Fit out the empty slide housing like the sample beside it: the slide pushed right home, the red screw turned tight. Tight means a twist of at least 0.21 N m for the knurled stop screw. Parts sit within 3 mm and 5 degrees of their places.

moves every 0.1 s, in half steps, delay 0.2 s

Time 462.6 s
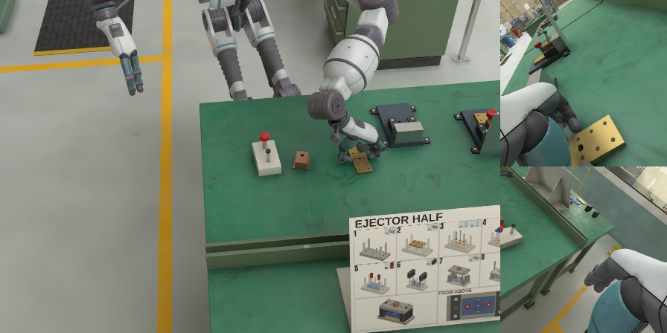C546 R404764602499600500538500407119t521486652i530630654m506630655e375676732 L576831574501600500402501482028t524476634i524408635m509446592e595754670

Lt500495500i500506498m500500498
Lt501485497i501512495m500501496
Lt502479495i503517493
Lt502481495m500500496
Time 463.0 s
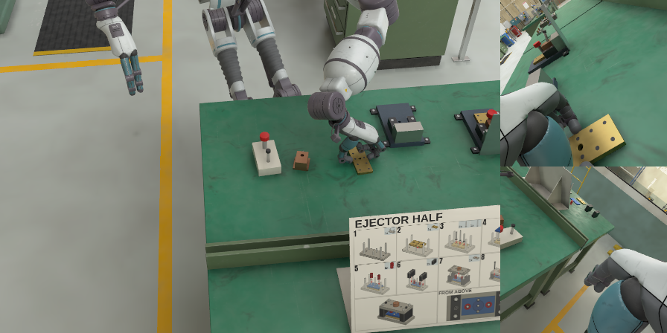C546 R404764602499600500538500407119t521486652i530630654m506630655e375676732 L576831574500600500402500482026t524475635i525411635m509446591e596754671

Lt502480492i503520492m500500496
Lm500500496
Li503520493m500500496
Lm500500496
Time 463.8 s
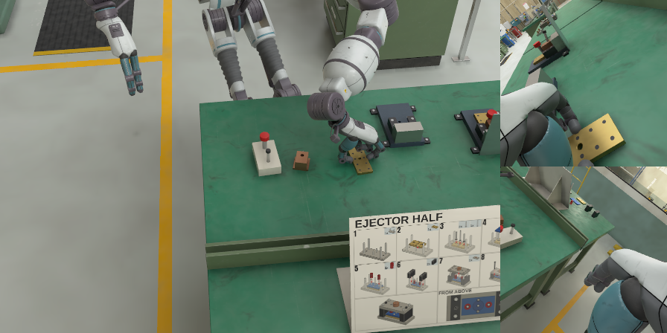C546 R403764602499600500538500407119t521486652i530630654m506630655e375676732 L576831574500600500402500482025t524474634i525412635m509446582e595754670

L500486500m500499498
L500480500
L502476501
L500476500
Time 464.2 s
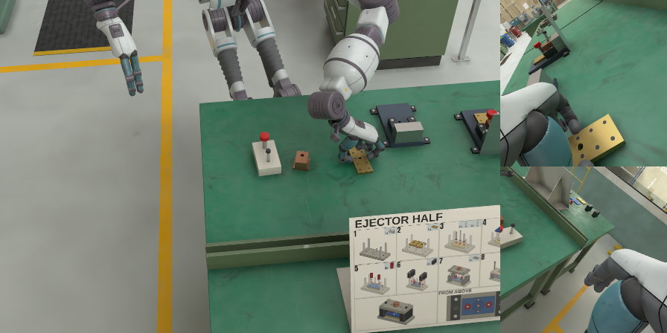C546 R404764602499600500538500407119t521486652i530630654m506630655e375676732 L576830574500600500402500482025t524474634i525412635m509445579e595752671

L500474500
L499474502
L499476502
hold
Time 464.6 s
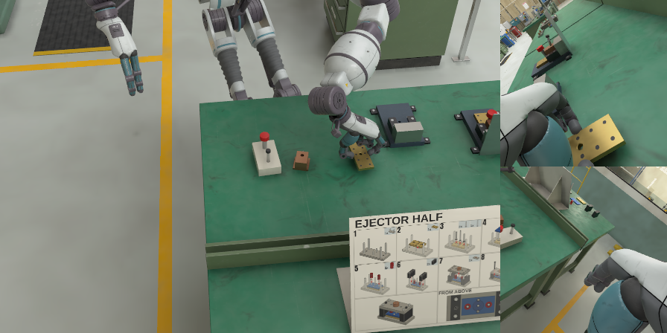C546 R404764602499600500538500407119t521486652i530630654m506630655e375676732 L577825574500600500402500482025t524474634i525412635m509444578e596750671

hold
hold
L500496500
hold
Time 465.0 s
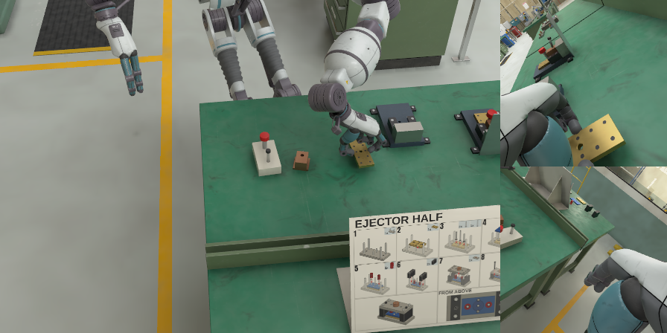C546 R404764602499600500538500407119t521486652i530630654m506630655e375676732 L576823574500600500402500482025t524474634i525412635m509444578e596749671

hold
hold
L497496501
hold
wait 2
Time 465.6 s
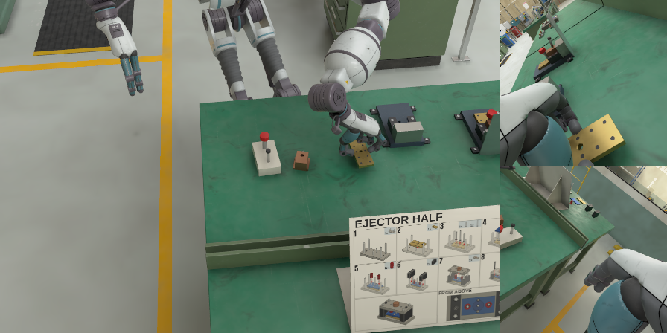C546 R404764602499600500538500407119t521486652i530630654m506630655e375676732 L576823574500600500402500482025t524474634i525412635m509444578e596749671

L509476513
L520458529500502500500
L533440548e558450536
L538436561500504500500
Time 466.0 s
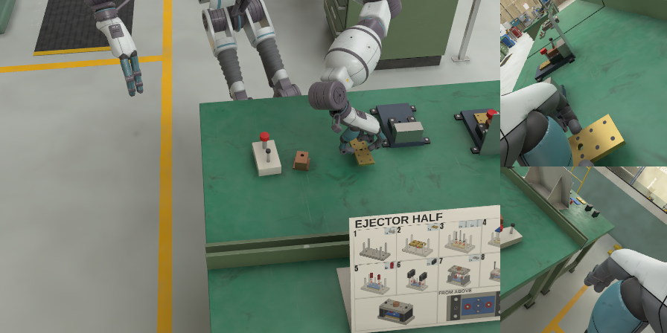C546 R403765602499600500538500407119t521486652i530630654m506630655e375676732 L577821575500600500402500482025t524474634i525412635m509444578e597748672

L542432566e566434553
L543438568500502500500e558426555
L545440569500504500500e562436562
L546444572e565450565
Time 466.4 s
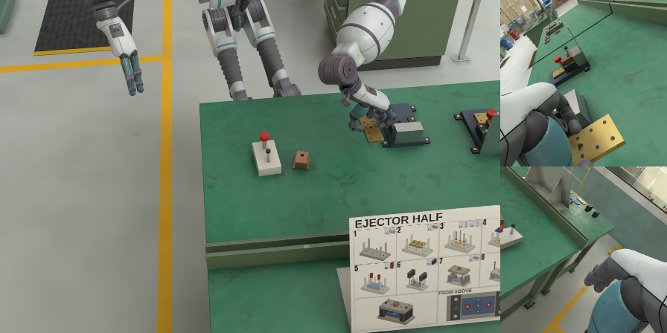C546 R404764602499600500538500407119t521486652i530630654m506630655e374676732 L585808588501600499401500484025t524474634i525412635m509444578e610737681

L549450575500504500500e566464566
L552454577e566464572
L553468582502504501500e566478572
L553478582502504501500e566484577
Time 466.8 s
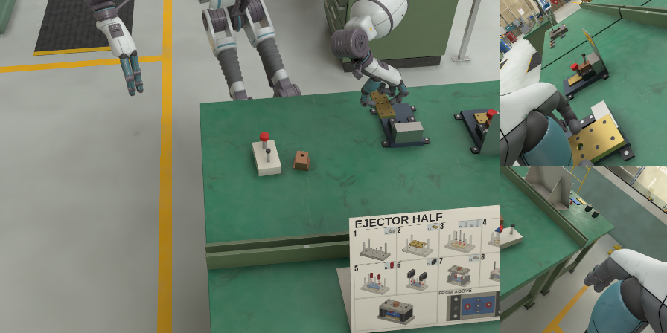C546 R404764602499600500538500407119t521486652i530630654m506630655e374676732 L595798603501600498401501487025t524474634i525412635m509444578e624726695

L551502581500504500500e561494572
L550522574
L541554563501502498500
L531574547503502499500
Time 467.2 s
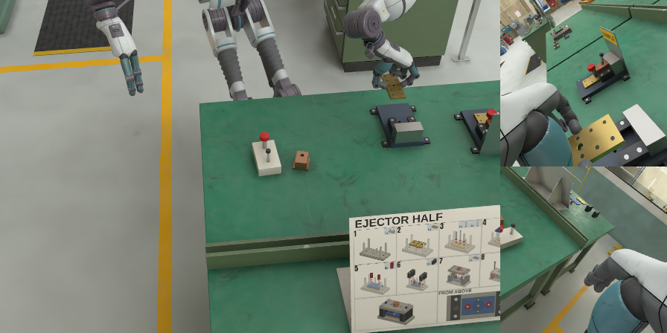C546 R404764602499600500538500407119t521486652i530630654m506630655e374676732 L606796620501600497400501490025t524474634i525412635m509444578e638722711

L519586531502502501500e523536513
L512586517e514534502
L505572509e507530494
L500552504
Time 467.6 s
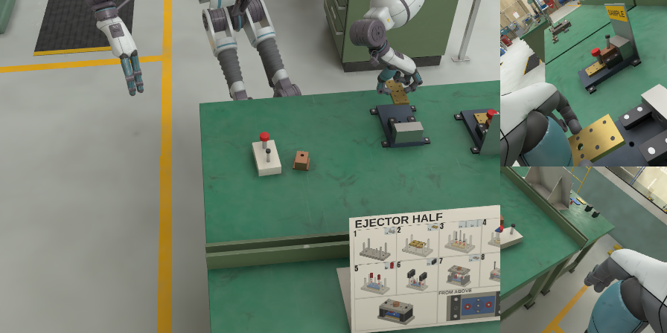C546 R404764602499600500538500407119t521486652i530630654m506630655e374676732 L612812629501600498400501492025t524474634i525412635m509444578e647729718

L499526502
hold
hold
hold
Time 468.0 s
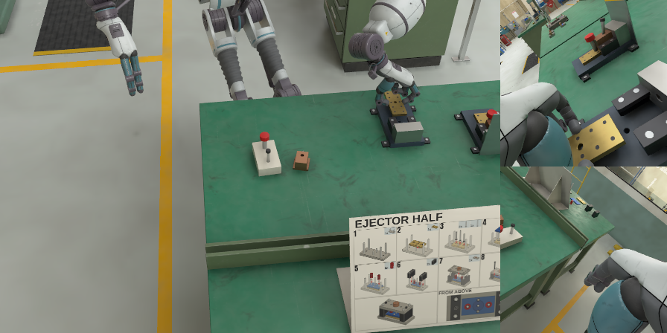C546 R404764602499600500538500407119t521486652i530630654m506630655e375676732 L612822630501600498400501492025t524474634i525412635m509444578e648735717

L498508495501500498500
L499518488503498499500
L500516487
L501504487
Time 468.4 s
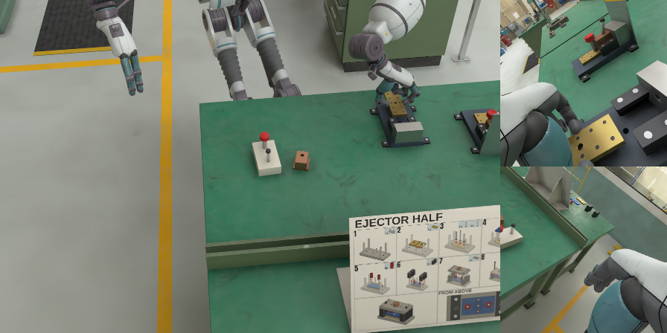C546 R404764602499600500538500407119t521486652i530630654m506630655e375676732 L612824629502600498400501492025t524474634i525412635m509444578e648735716

L501496487
L500496485
L500496480
L502496477
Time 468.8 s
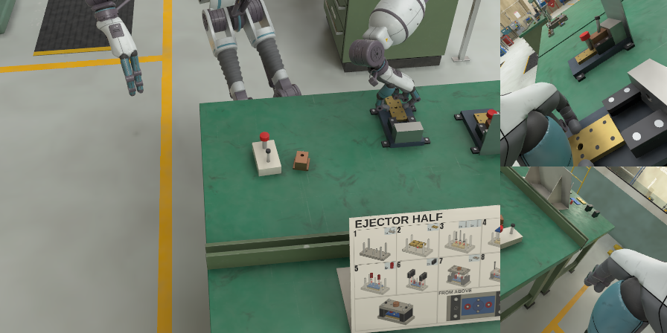C546 R404764602499600500538500407119t521486652i530630654m506630655e375676732 L613825626501600499400501491025t524474634i525412635m509444578e646737714

L501498474e484494482
L502498472
L502498472
L502500477t502481493i503519492
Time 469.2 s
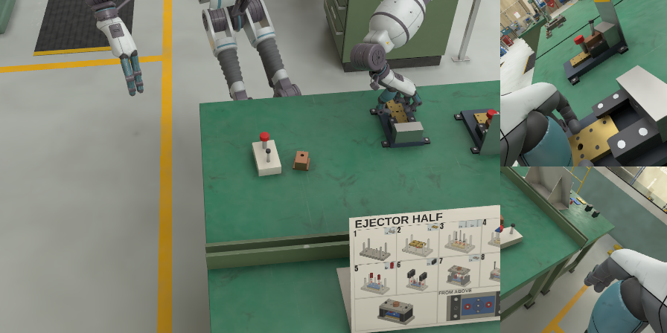C546 R404764602499600500538500407119t521486652i530630654m506630655e375676732 L613826621501600499400501491025t524474634i525412635m509444578e644737711

L500500485t502482494i503517493
L501500494t501487496i502513495
Lt500495499i501505499
L499496502t499500500i500500501
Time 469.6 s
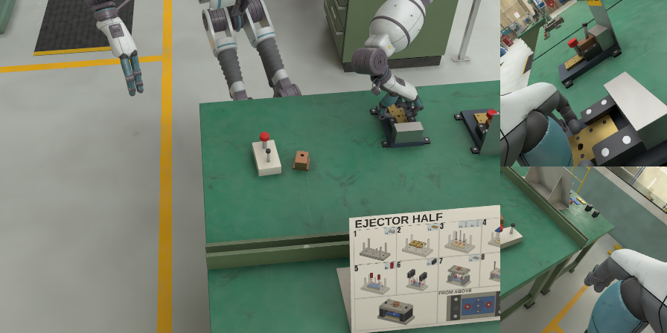C546 R404764602499600500538500407119t521486652i530630654m506630655e375676732 L613826617501600499400501491025t524474634i525412635m509444578e642738708

L499496502t500501500i500499500
L499496506
L498498523t500502499i500500499
L498500543t499504501i499497499
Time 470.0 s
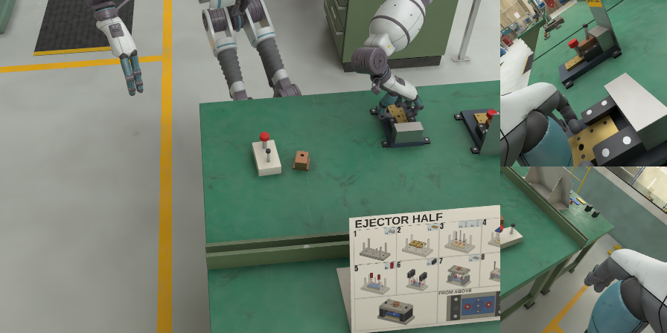C546 R404764602499600500538500407119t521486652i530630654m506630655e375676732 L613826617502600499400501491027t524475634i525410636m509444578e642738708

L496502551t499504504i499494503m500501504e520492529
L495500553t500502503i499495503m500500507
L496500551t500500501i499498502m500499508
L495502548m500500508
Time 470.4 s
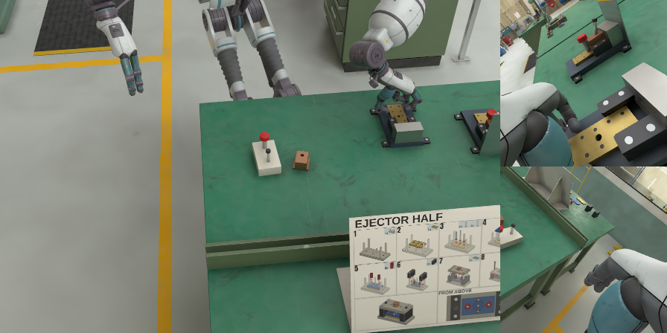C546 R404764602499600500538500407119t521486652i530630654m506630655e374676732 L613825625502600498400501491033t523479637i524406637m509445581e645737712

L490500537t498499500m500501506
L483500523t499500500m500501505
L473500510e490492489
L468500498t501500500m500500502
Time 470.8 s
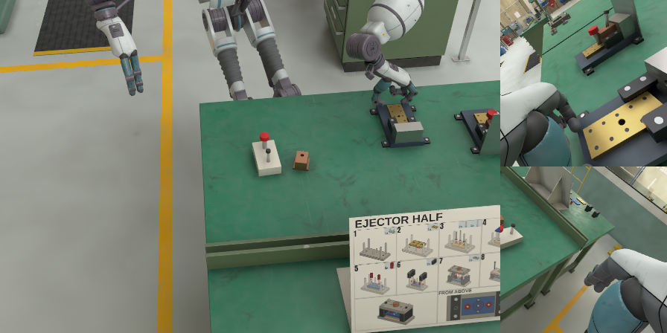C546 R404764602499600500538500407119t521486652i530630654m506630655e374676732 L611825635502600498400501491033t523478637i524405638m509445590e649737718

L475500488
L486502483
L496500480
L501500478
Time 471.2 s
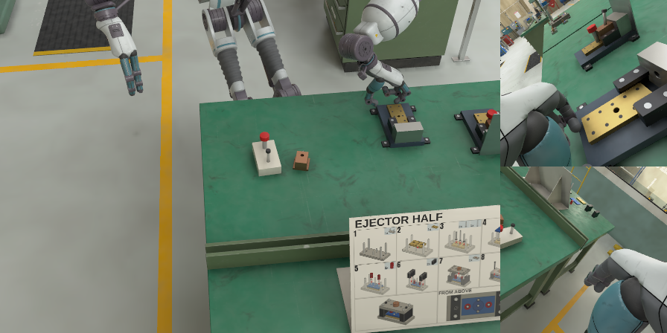C546 R403764602499600500538500407119t521486652i530630654m506630655e375676732 L605825634502600499400502491033t523478637i524405638m509446593e647736715

L503500479i500501500
L502500481
L500500487
L500500491
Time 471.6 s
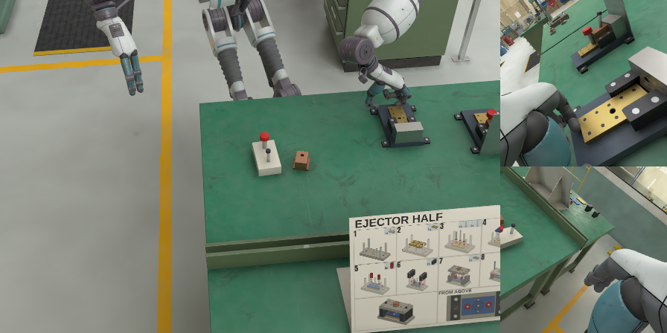C546 R404764602499600500538500407119t521486652i530630654m506630655e375676732 L605825630501600499400501491033t523478637i524405638m509446593e645736712

hold
hold
Li500501500
hold
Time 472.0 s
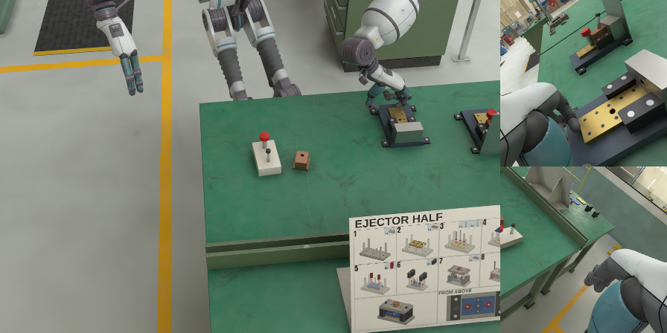C546 R404764602499600500538500407119t521486652i530630654m506630655e375676732 L605825628501600499400501490033t523478637i524405638m509445593e644737711

L500496500t500502503i500500503
L497474501t499505509i499499508e497480505
L494448499t498508513i498492515e493468506
L481424489500504500500t498505511i498494513e485460500
L471412478i499495506e477458492
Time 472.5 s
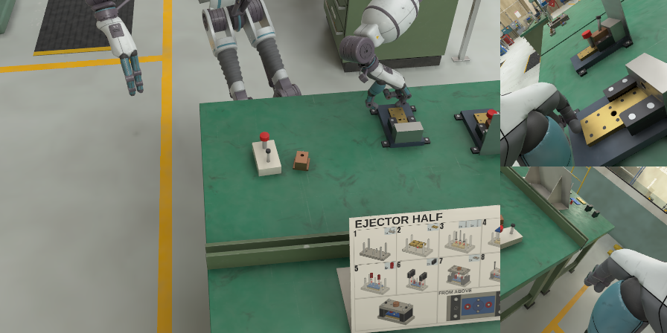C546 R404764602499600500538500407119t521486652i530630654m506630655e374676732 L605822628501600499400501491037t523482643i523403645m509445593e644735711

L471420473500504500500t500501502i500499500e472462485
L476442476t500501501
L487470485t501500500i500500499
Lt500501500
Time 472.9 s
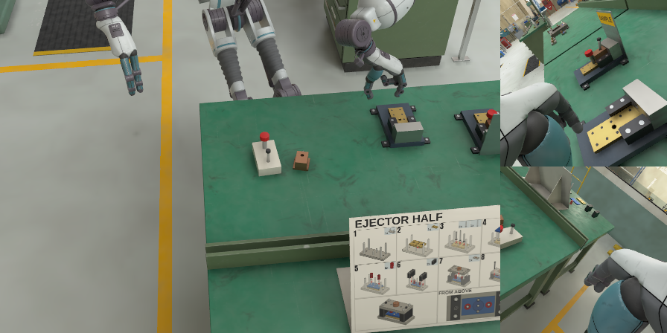C546 R403764602499600500538500407119t521486652i530630654m506630655e375676732 L600805624502600499400501493045t521486652i521397654m509445593e640727710

L503500499
hold
hold
hold
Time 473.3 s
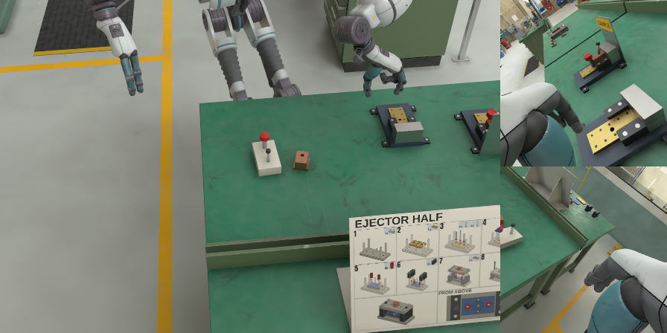C546 R404764602499600500538500407119t521486652i530630654m506630655e375676732 L599803623501600499400501493045t521487652i521397653m509445593e638725709

L500502500
hold
L500502500
hold
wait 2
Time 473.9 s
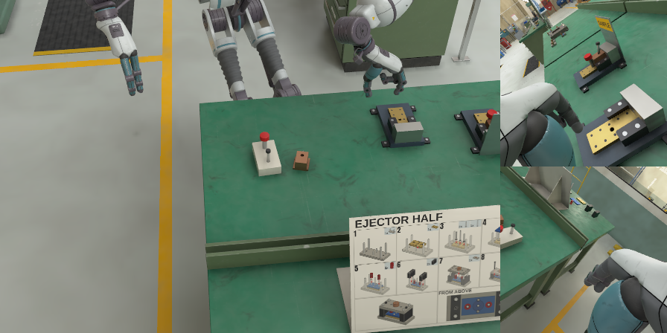C546 R404764602499600500538500407119t521486652i530630654m506630655e375676732 L599803623501600499400501493045t521487652i521397653m509445593e638725709

Lt500501500i500498500m500500501
Lt500507501i503492502m499499514
Lt500516502i506487503m498488538
Lt500522500i507482501m499453555
Li507485499m501429544
Lt500511498i507491499m502448522
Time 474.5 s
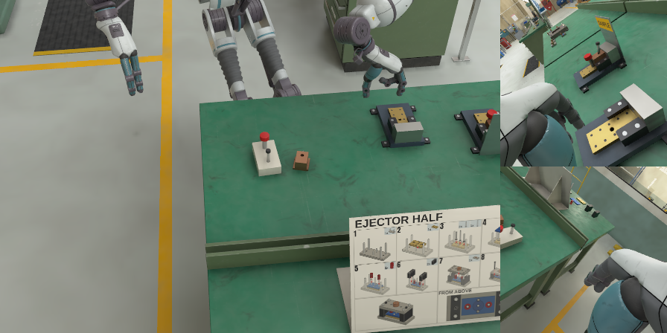C546 R404764602499600500538500407119t521486652i530630654m506630655e375676732 L599803623501600499400501493065t521499654i525385656m507441621e638725709

Li505493499m502471503
Lm501487499
hold
Lm500495500
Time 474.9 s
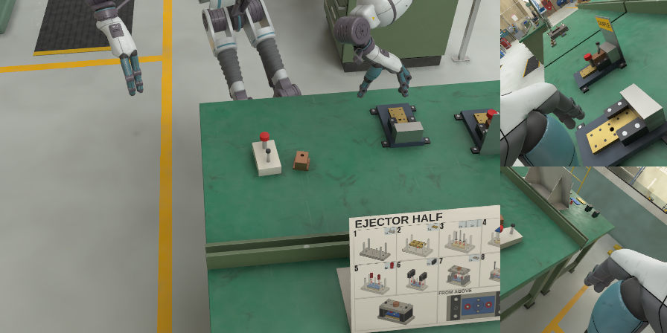C546 R404764602499600500538500407119t521486652i530630654m506630655e375676732 L599803623501600499400501493119t521513652i533371654m509377655e638725709

hold
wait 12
L484498488502502501500t500492501i500503500m500503500
L466496473502504501500t500488501i500506500m500507500
L446498455501506498500t500486501i500508500m500510500e456496453
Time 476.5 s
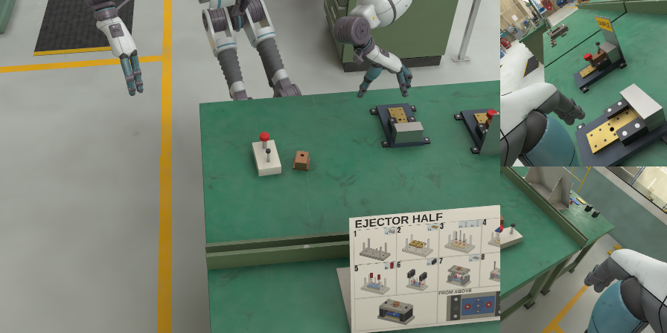C546 R404764602499600500538500407119t521486652i530630654m506630655e375676732 L599803623501600499400501493119t521513652i533372654m509370654e638725709

L430502441500508500500t500488500i500507499m500511500e442500440
L418506434500508500500t500489500i500508499m500511500e432504433
L416510433500508500500t500489500i500509499m500511500e429510434
L416510430500510500500t500491500i500510500m500511500e424510436
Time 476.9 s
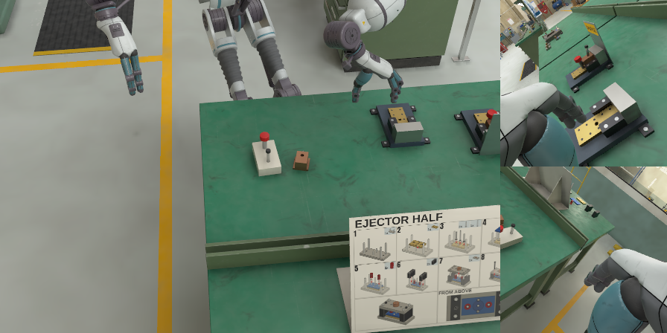C546 R404764602499600500538500407119t521486652i530630654m506630655e375676732 L588803614501600500400501497097t521498653i533382655m509380654e630725700

L417512431499510502500t500493500i500510500m500511500e423516438
L416510433497508501500t500496500i500510500m500511500e424516445
L416512433497508501500t500497500i500505500m500505500e419516447
L416514433498510499500t500497500i500505500m500505500e414522447
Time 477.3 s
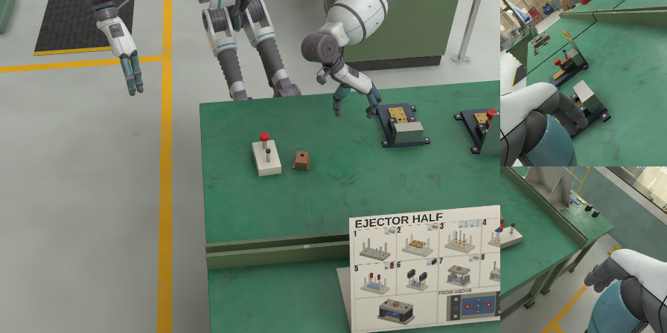C546 R404764602499600500538500407119t521486652i530630654m506630655e375676732 L571805599501600501400501504072t521486653i533394655m509394654e614728686

L417514431498510499500t500501500i501500500m501500500e413526451
L417516431497508501500t500493500i500504500m500504500e412526457
L416520433497508501500t500499500i500501500m500501500e414544458
Re499502502 L420520434497510501500t500496500i500502500m500502500e422570459
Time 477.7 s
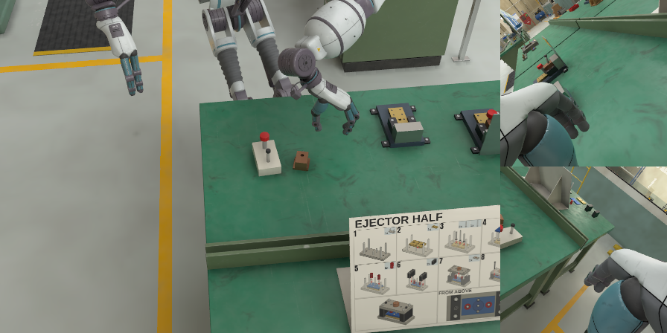C546 R404764602499600500538500407119t521486652i530630654m506630655e375676732 L553807585501600501401501510062t522483653i533401654m509401654e595732675

L428524440500508500500t500501500e430590465
L448524454497506501500e447572476
L467524471497504501500e463544485
L486514487
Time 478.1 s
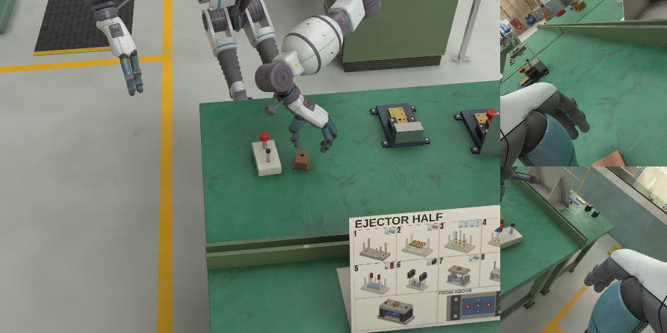C546 R403764602499600500538500407119t521486652i530630654m506630655e375676732 L536812571500600501401500516057t522480653i534403655m509403654e577746666

hold
L502498501498500499500
hold
L500502500
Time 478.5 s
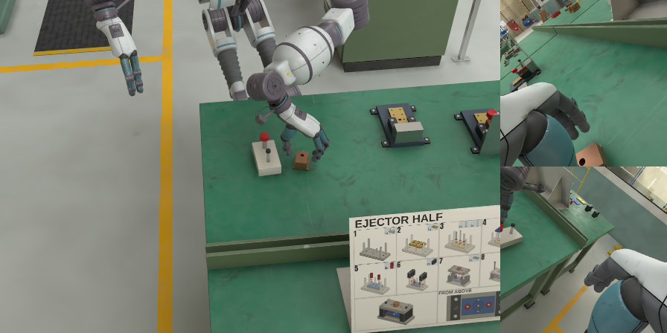C546 R404764602499600500538500407119t521486652i530630654m506630655e375676732 L531815567500600501402500518058t521481653i534403655m509403654e572751664

L502512501
L502522501
L502530501
L502534501e503530497
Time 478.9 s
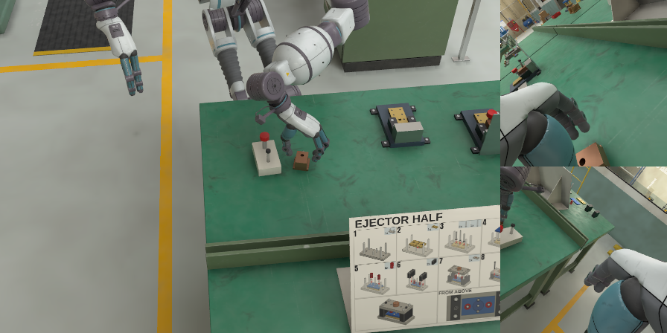C546 R404764602499600500538500407119t521486652i530630654m506630655e375676732 L531816567500600500402500518058t521481653i534403655m509403654e572752664

L502530501e507534499
L500522500e506530501
L500512500
hold
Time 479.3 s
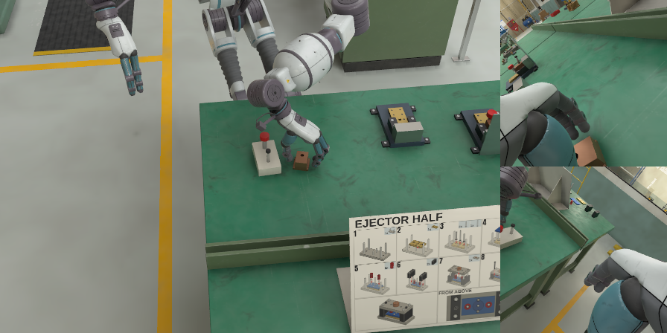C546 R404764602499600500538500407119t521486652i530630654m506630655e375676732 L532822568500600500402500518058t521481653i534403655m509403654e573757664

hold
hold
Lt500499500i500502500m500502500
Lt500495500i500505500m500505500
Lt500492500i500508500m500508500
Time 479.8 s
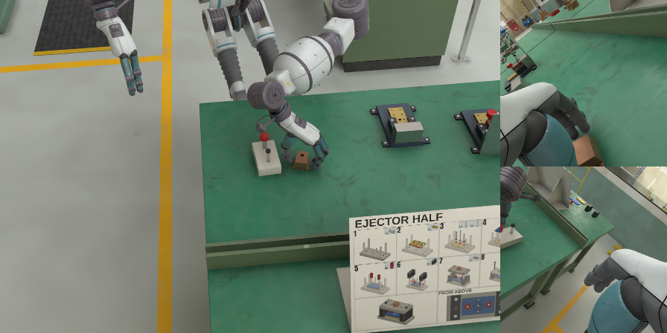C546 R404764602499600500538500407119t521486652i530630654m506630655e375676732 L532824568500600500402500518058t521481653i534403655m509403654e573759664

Lt500489500i500510500m500510500
Lt500490500i500511500m500511500
Lt500490500i500511500m500511500
Lt500501500m500507500
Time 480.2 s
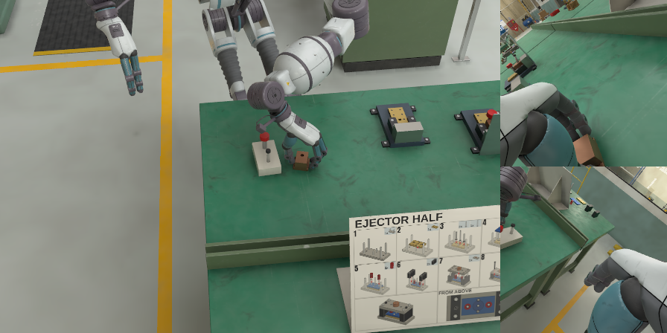C546 R404764602499600500538500407119t521486652i530630654m506630655e375676732 L532824568500600500402500518039t522472653i534413655m509413654e573759664

Lt500494498i499502499m500502498
L500502500t502480494i499506497m499506496
Lt503467490i498511496m499511494
hold
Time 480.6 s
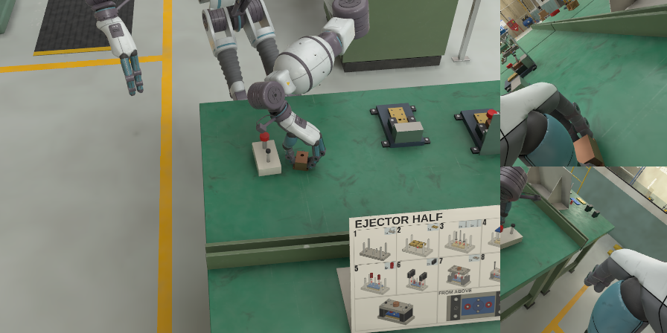C546 R404764602499600500538500407119t521486652i530630654m506630655e375676732 L532824568500600500402500518033t521471653i533418655m509418654e573759664

L500494500t503469491i498515496m499515495
L502486501
L500476500
L500466500
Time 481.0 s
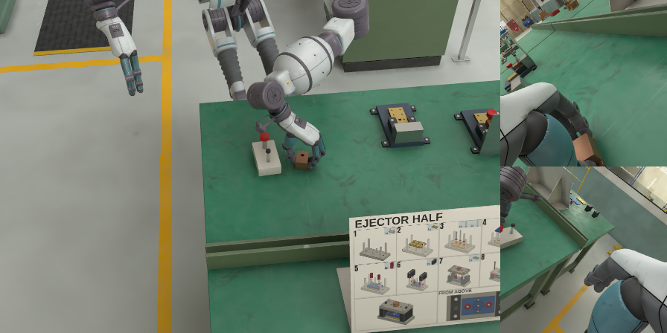C546 R404764602499600500538500407119t521486652i530630654m506630655e375676732 L532824568500600500402500518030t522468653i533417654m509418654e573759664

L499456502
L500456500
L500470500
hold
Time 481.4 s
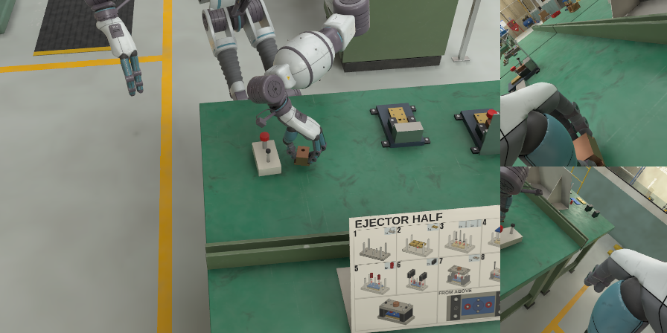C546 R404764602499600500538500407119t521486652i530630654m506630655e375676732 L532817568500600500402500518030t522468653i533417654m509418654e573757664

hold
hold
L515478511500516500500
L531458523500532500500e578466521
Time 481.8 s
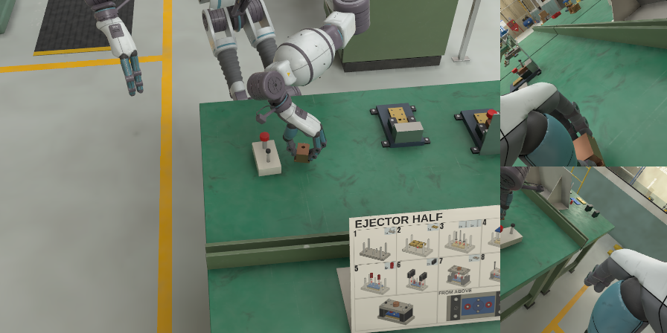C546 R404764602499600500538500407119t521486652i530630654m506630655e375676732 L532815567500600500402500518030t522468653i533417654m509418654e573755664

L553440533500550500500e617452538
L564434543500562500500e638448555
L570432548499568502500e648450571
L570436550501570503500e644462580
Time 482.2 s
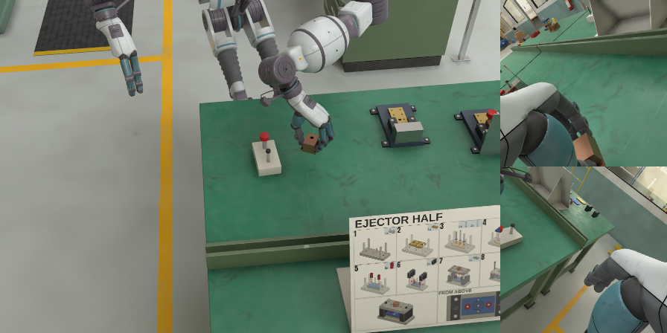C546 R403765602499600500538500407119t521486652i530630654m506630655e374676732 L537809571501600500408501538030t522468653i533417654m509418654e588750668

L569438545501570503500e633474584
L569444547502570501500e624492588
L569442545500570500500e614494592
L570448548499570502500e605506592
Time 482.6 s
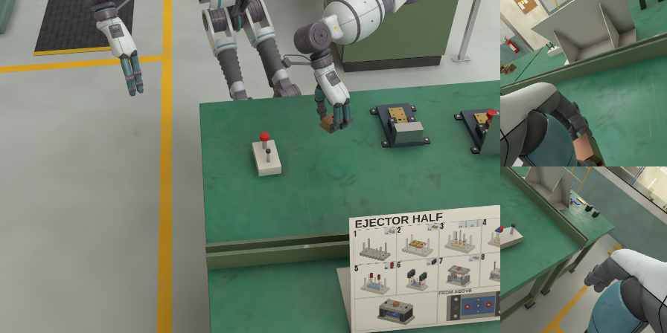C546 R404764602499600500538500407119t521486652i530630654m506630655e374676732 L554795582501600500443501582030t522468653i533417654m509418654e617742684

L569452547501570503500t502470490e595516590
L569454545501572503500e583518587
L570460543499572502500e571524581
L569462545499570502500e560530574
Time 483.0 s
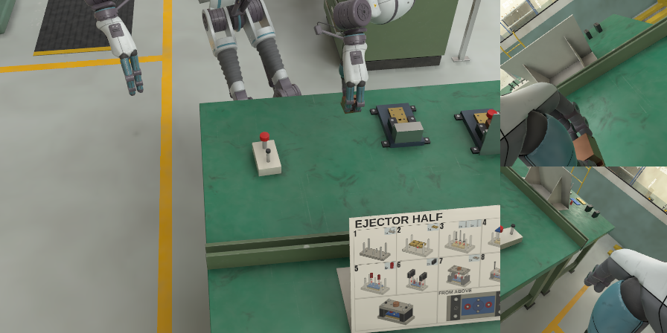C546 R404764602499600500538500407119t521486652i530630654m506630655e374676732 L568785592501600499491501600030t522468653i533417654m509418654e639742703

L569466545500570500500e546532559
L569474545502570501500e535534547
L570482543502570501500e528534539
L570490543502570501500e519534526
